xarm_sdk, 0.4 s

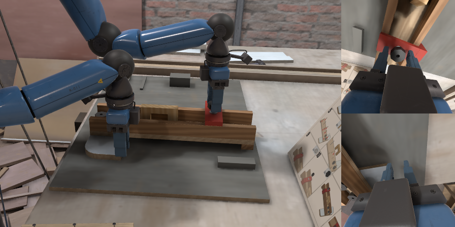R 360 40 879, 0 -1 -100, 14 -99 1, 29. L 568 260 929, 0 0 -100, -33 95 0, 47. Base. Camera 654 -749 1411, -19 87 -46, 98 22 2
right.set_servo_cartesian([360.1, 40.3, 879.1, 179.7, -0.2, 7.9])
right.set_gripper_position(259)
left.set_servo_cartesian([567.5, 259.9, 929.1, 179.9, 0.0, -161.0])
left.set_gripper_position(424)
base.move(0.0, 0.0, 0.0)

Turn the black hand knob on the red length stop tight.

right.set_servo_cartesian([360.1, 40.3, 879.1, 179.7, -0.3, 8.0])
left.set_servo_cartesian([567.7, 259.9, 929.7, 179.9, -0.1, -136.0])
base.move(-0.1, 0.1, 0.0)
